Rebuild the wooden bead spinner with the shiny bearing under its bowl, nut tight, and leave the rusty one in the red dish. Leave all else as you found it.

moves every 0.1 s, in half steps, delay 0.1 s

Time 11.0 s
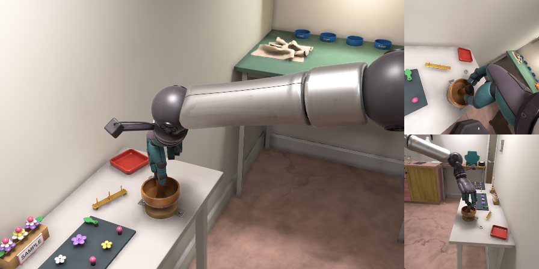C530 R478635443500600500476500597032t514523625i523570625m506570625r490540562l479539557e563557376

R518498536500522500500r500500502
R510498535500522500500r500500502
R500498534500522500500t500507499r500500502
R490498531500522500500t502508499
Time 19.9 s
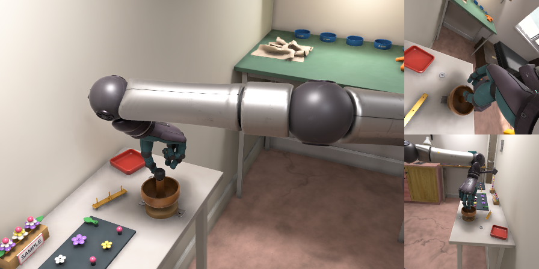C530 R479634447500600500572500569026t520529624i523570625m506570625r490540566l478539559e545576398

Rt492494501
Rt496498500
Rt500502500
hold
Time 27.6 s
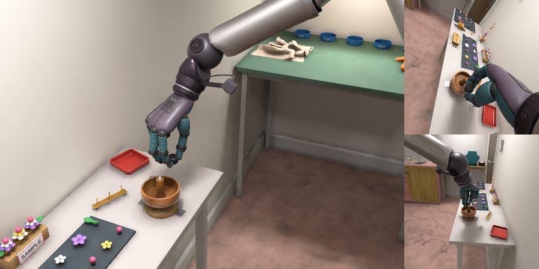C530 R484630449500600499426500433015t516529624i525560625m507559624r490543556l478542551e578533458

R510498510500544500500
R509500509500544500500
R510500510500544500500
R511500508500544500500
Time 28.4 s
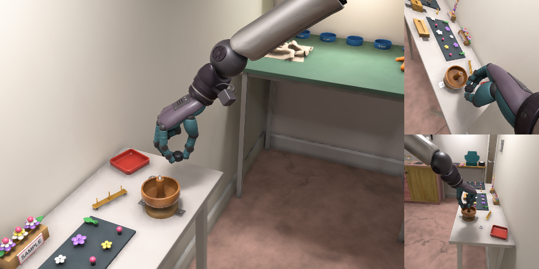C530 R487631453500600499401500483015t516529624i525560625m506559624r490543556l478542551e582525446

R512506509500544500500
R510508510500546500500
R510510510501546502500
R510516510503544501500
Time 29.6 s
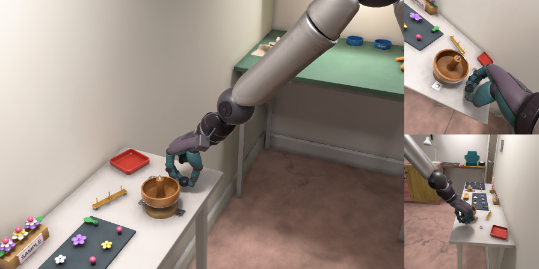C530 R490652457500600500409500542015t515529624i524560625m506559625r490543556l478542551e567531425

hold
hold
hold
Rt501511497i498493498m500496499
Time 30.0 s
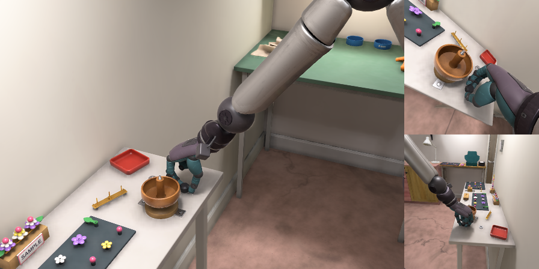C530 R490655457500600500409500542015t515529624i524560625m506559625r490543556l478542551e566533428

Rt500501500i500500501m500499500
Rt500498500i500502500m500502500
R504508500t500496500i500505500m500505500
Rt501492500i500512500m500512500r500499502l500499501
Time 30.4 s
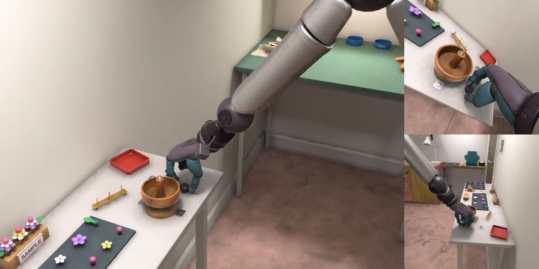C530 R490655457500600500409500542018t514527624i524560626m506560625r490543556l478542551e566533428

Rt501491500i500513500m500513500r500496503l501498505
Rt501490501i500512500m500512500r500499505l500499503
Rt501491501i500509500m501508500r500499503l501498505
R504498500i500506500r500500502l500499504
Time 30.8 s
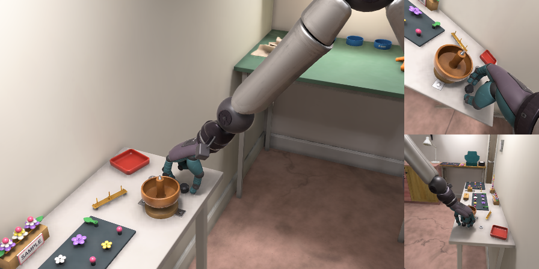C530 R490655457499600500409500542033t515523623i524571625m506572625r490540559l478541554e566533428

R506484499t500501500i500501500m500501500r500499505l501499504
R504470500t500511499i500494500m500495500r500500503l500500501
R503460501t501521496i499489499m500490498r500501499l500501498
R502466499t502521495i499489499m500490498r500500497l501500497
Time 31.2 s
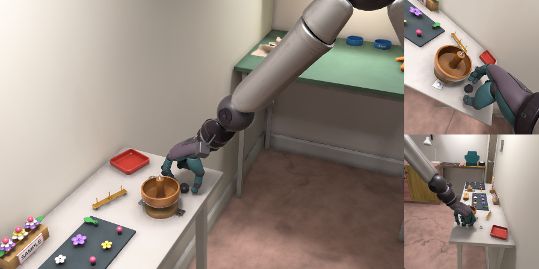C530 R490653457500600500409500542036t515524624i524574625m506575625r490540564l479539559e567532427

Rt499491502i500501501m500500501r500500502l500500501
Rr500500502l500499503
Rt499484503r500500502
R501498502r500500502
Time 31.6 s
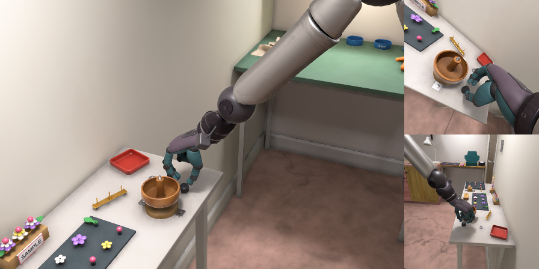C530 R491649457500600500409500542026t515528624i523569625m506570625r490540564l478539558e569530424

hold
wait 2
R504498503
hold
hold
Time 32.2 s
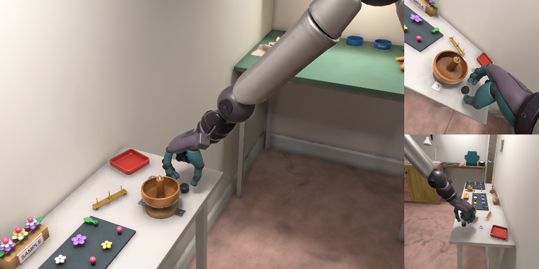C530 R490649457500600500409500542034t515522624i523571626m506571625r490540566l478539560e569530424

hold
Ri500501500
Rt500496501i500506501m499496498
Rt500486502i498516502m499483487
Rt500476501i496527500m499474468
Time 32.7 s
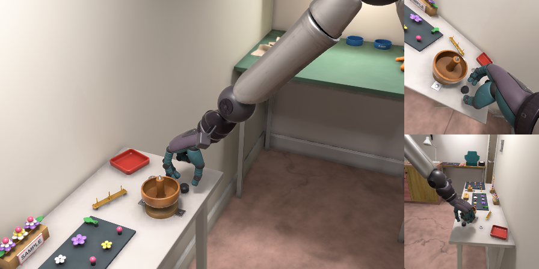C530 R491649457500600500409500542037t515520625i523575626m506568624r490540566l478539560e569530425

Rt500474499i494524498m500479459
Rt500480497i494516496m501492469
Rt500489497i496508497m501500483
Rm501500492
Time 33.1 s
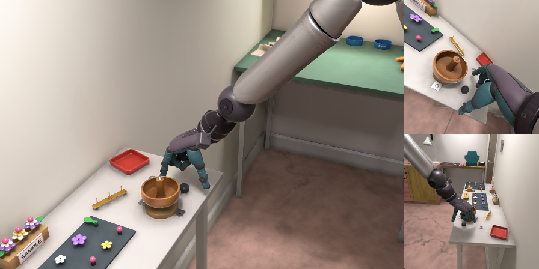C530 R491649457500600500409500542067t515491624i516603625m506544580r490540566l478539560e569530424

Rm500499496
hold
R501498502500502500500t500506501i499494501
R500496500497506504500t500517502i499481502
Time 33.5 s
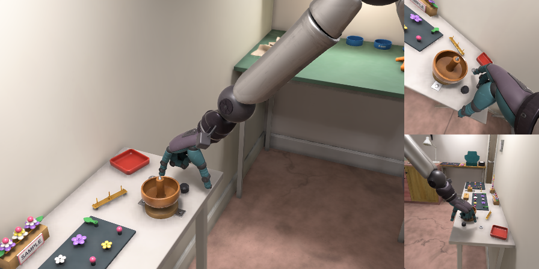C530 R491649457500600500409500542071t515489623i515605624m506543574r490540566l478539560e569530424

R500492496493510508500t500516501
R499484494488516516500t500513500i500486500
R498480492482522521500t500512500i501489500
R496478489479526523500t500514500i500488500
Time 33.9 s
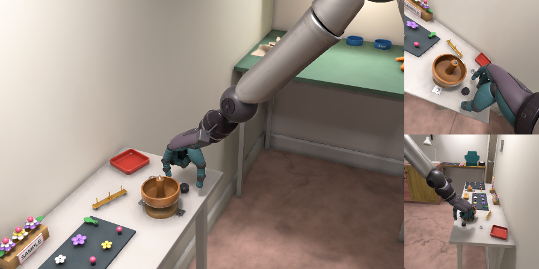C530 R490648456494600495412497548042t515507624i515585625m506543574r490540566l478539560e570529426

R497478486477528524500t500513500i500488500
R497476486478528526500t500510500i500489500
R497476486478530526500t500507500i500495500
R497476486478530526500t500502500i500496500
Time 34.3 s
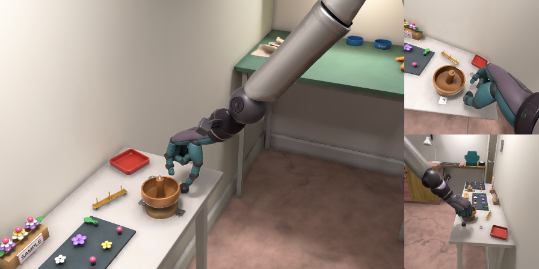C530 R489644454480597486421492561022t515521624i515572625m506543574r490540566l478539560e574527434

R497476486478528526500t500499500i500499500e519498547
R497476486478528526500t501505499i501492499m500500499r500500499l501500499e516500546
R497476486478528526500t500503499i500497499m500501500r499500500l501500500
R496478484478528526500t501510498i501491498m500500498r500500498l500500499
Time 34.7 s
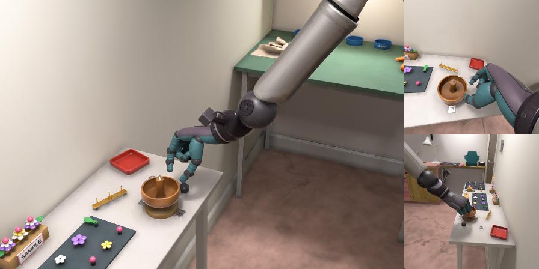C530 R487639450460589478436490576014t515525624i516566625m506543574r490540565l479539559e578526442

R498478483478528526500t499499501i499503501m500500501r500500501l500500501
R497478481478528526500m500500501
R497478481478530526500
R495480482478530526500
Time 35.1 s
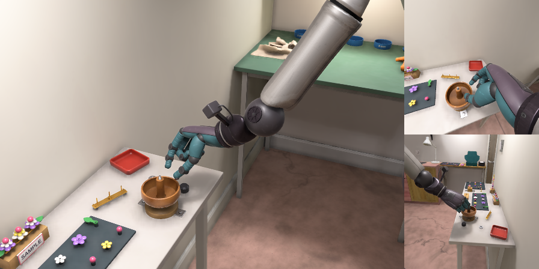C530 R485635447443578475452492587014t515526625i515567626m506543574r490540566l479539560e579526446

R493484483478528526500
R489502483480524522500
R481522483485520518500
R479536487491512512500
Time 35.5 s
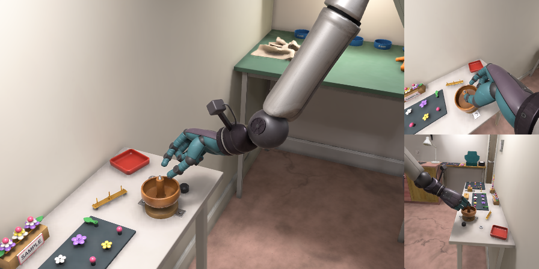C530 R483633444428565477468498595015t515525625i515568626m506544574r490540566l479539560e577528447

R481540490
R488530495
hold
R500504500
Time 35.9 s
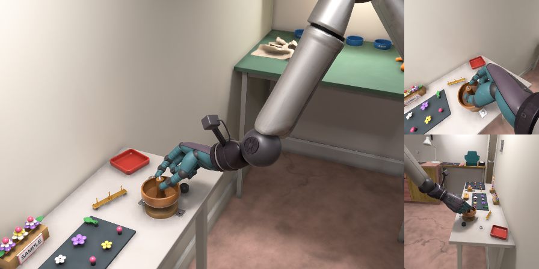C530 R479640443425562477471500596015t515525625i515568626m506544574r490540566l479539560e570535449

hold
hold
Rt500508500i500493500
R502498499499500498500
Ri501493499
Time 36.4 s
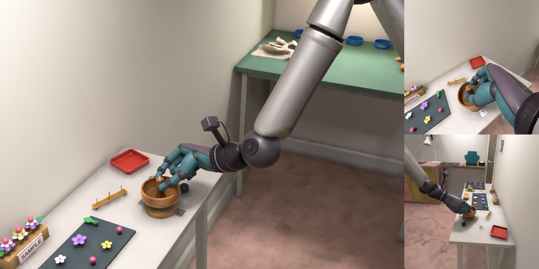C530 R479640443425562477471500596010t515529625i515564626m506544574r490540566l479539560e569536449

Rt500506499i501493499
Rt501504499i501496499
R503496501t501510497i501490497m500500498r500500498l500500498
R503476501t502516494i502484494m500500497r500500497l501500497
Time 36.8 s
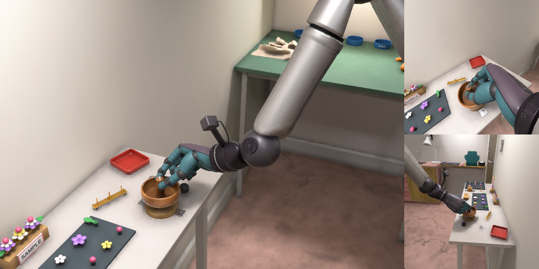C530 R479640442425562477471500596005t515532625i516560626m506544574r490540566l479539560e569536449

R503454501t502518493i503483493m500500497r500500497
R503432501501500502500t502518494i503482494m500500497r500500497l501501497
R503422501i503483494m500500497r500500497
R501420493m500500497r500500497l500500498
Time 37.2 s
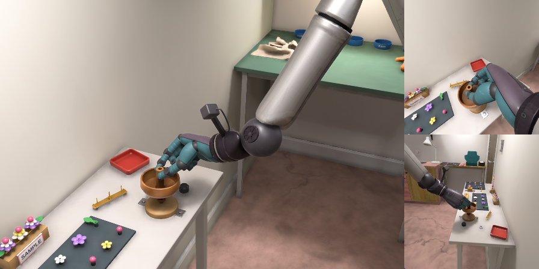C530 R479632442425562477471500596003t515534624i516559625m506544570r490540562l479539556e573531447

R498426480500502500500m500500497r500500497l500500498
R492442445500504500500
R488464411500506500500m500500497r500501497l500501498
R484498388500506500500
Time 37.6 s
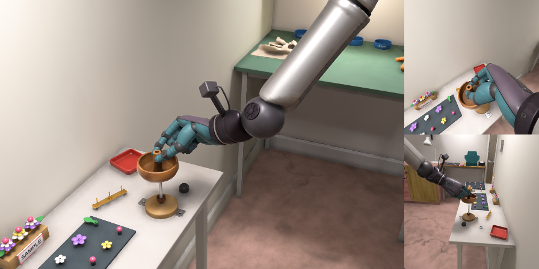C530 R478620437425562479473500596003t515534624i516559626m506544567r490540559l479540554e580524441

R484532388500506500500m500500497l500501498e439536463
R487572407499506498500m500500497r500501498
R491598430
R495608457500504500500
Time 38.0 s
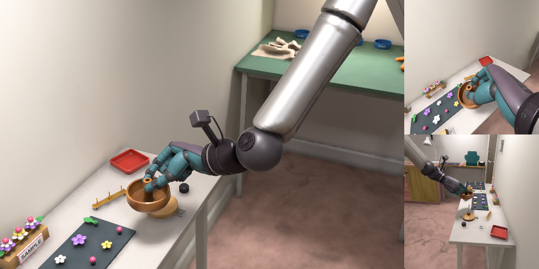C530 R475627419424562481476500597003t515534624i516559626m506544563r490541557l478541552e572528434

R498602476t503517494m500501499r499502499l500501499
R501578490
R504552495
R503526501
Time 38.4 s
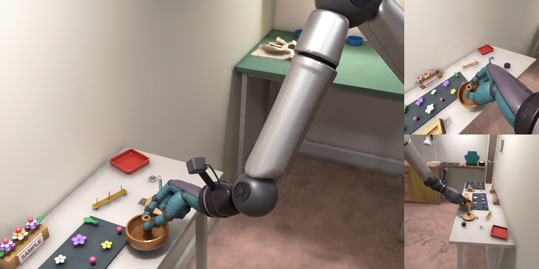C530 R475644414424562482478500597003t515534624i516559626m507545562r490543555l478542551e559541430

hold
hold
hold
Rt502513496i502487495
Rt501504499i501495499
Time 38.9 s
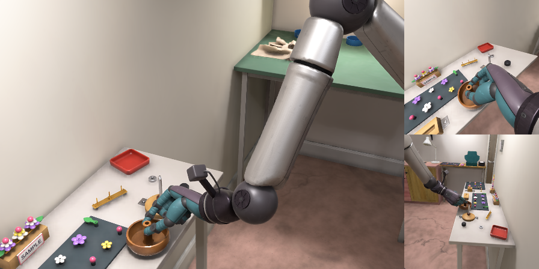C530 R475646414424562482478500597003t515534624i516559626m507545562r490543555l478542551e557543430

Rt500499500i500501500
Rt500497500i500503500
Rt500495500i499505500
Rt500490500i499511500m500499505r500498504l501498504
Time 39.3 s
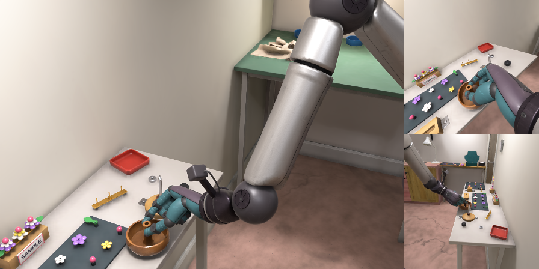C530 R475646414424562482477500597007t515531624i516561626m507545562r490543555l478542551e557543430

Rt500493500i499508500m500499504l500499503
Rm500499508r500498507l501498506
Rm500500506r500500504l500499503
Rm500500503r500500502l500500503
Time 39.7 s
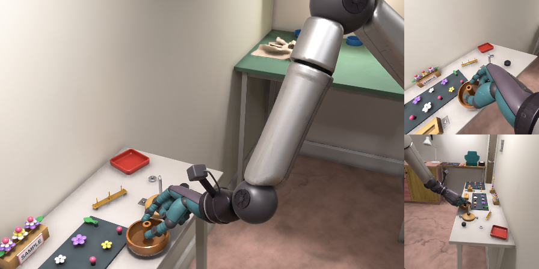C530 R475646414424562482477500597019t515523624i515571626m507544567r490541560l478540555e557543430

R503496501m500500502r500500502l500500502
R508480502m500500502
R516466509r500500502
R528468535500506500500m500500502r500500502l501500501
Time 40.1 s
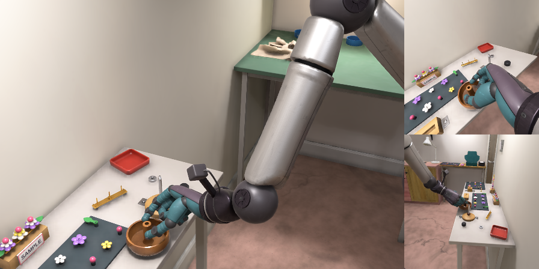C530 R475645414424562482477500597019t515523624i515571626m507544572r490541564l478539558e558543430

R537484564500512500500l501500501
R545502590500518500500r500499501
R547514602500520500500
R545520607500522500500
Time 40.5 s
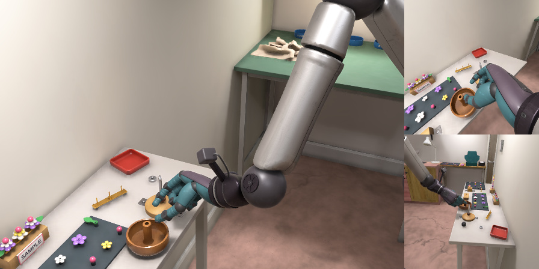C530 R480642423423562487483500599019t515523624i515571626m507543574r490541566l479539559e562538433

R537524601500522500500
R506530572
R474532540500508500500
R460530515
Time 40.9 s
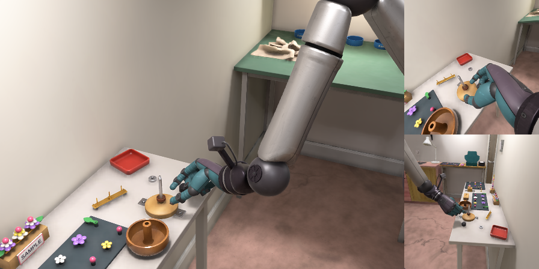C530 R486646440422562496495500600019t515523624i515571626m507543574r490540566l479539559e562539438

R465522503
R479512500e487522505
hold
hold
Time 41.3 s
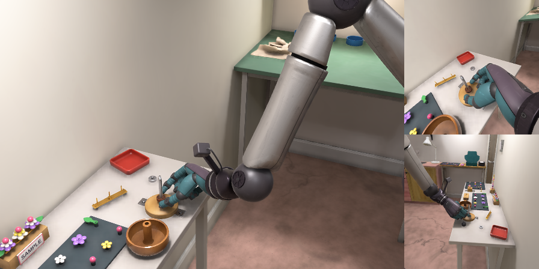C530 R480651442422563497496500600019t515523624i515571626m507543574r490540566l479539559e558544439

hold
R503496501499500503500t500505500i500493500
hold
Rt500505500i500493500
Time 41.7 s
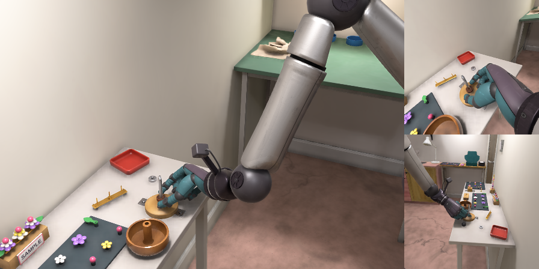C530 R479651442422562497496500600015t515525624i515568626m507543574r490540566l479539559e558545440

Rt500504500i501493500
Rt500504500i501493500
Rt500504500i500497499
Rt500503499i500494498
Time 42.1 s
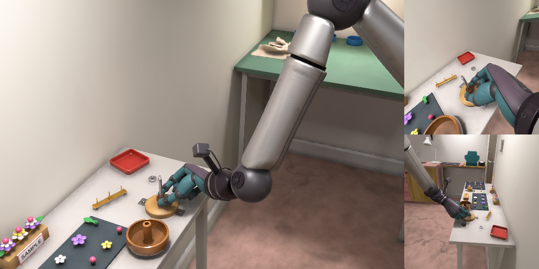C530 R479650442421562497496500600008t515529625i515562627m507544574r490540566l479539559e558545440

R500496500t501507498i502490497m500500498r500500499l500500499
R502478499t501511497i502486496m500500497r500500497l500500497
R502458499t501511497m500500497l501500497
R502438499m500500497r500500497
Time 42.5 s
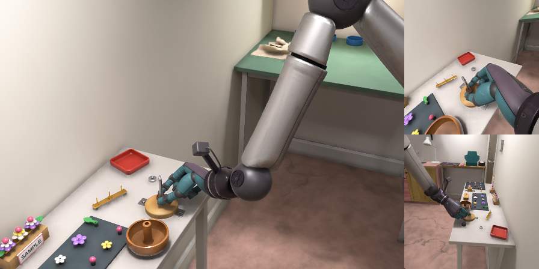C530 R479649442421562497496500600007t515530624i515560626m507544572r490540564l478539557e559544440

R503430501m500500497r500500497l501501498
R503428501499500498500m500500497l500500498
R499430507501502497500m500500497r500500497l500500498
R483442532500504491500m500500497l500500498
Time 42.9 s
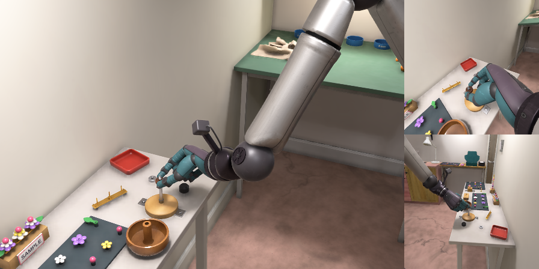C530 R479639442422562497496500600007t515530624i515560626m507544569r490540561l479540555e565536439

R464458563499508482500i502488496m500500497r500501497l500501498
R450472591498512476500
R440480603498514471500m500500497l500501498
R439490609497516470500m500501498r500501499e478534544
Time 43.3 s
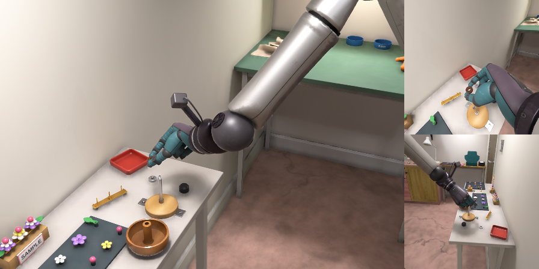C530 R473630453429570501502501600007t515530624i516560626m507544565r490541558l478541552e570532440

R437500610497516470500
R439518609497516470500
R441536601498514471500r500501499l500501500
R450556587498512476500
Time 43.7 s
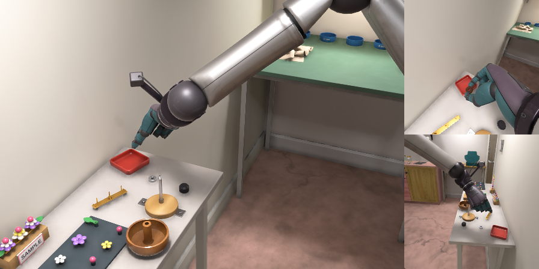C530 R462632472443582506512502599008t515530624i516560626m507545563r490541557l478541551e565540448

R460570572498510480500
R476570547500506488500
R488558525
R497536506
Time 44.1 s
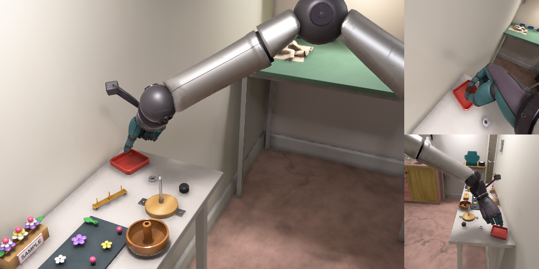C530 R456644484453588507517501598008t515530624i516560626m507545563r490542556l478542551e556555453

hold
hold
R503498501500500500500
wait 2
R502514499
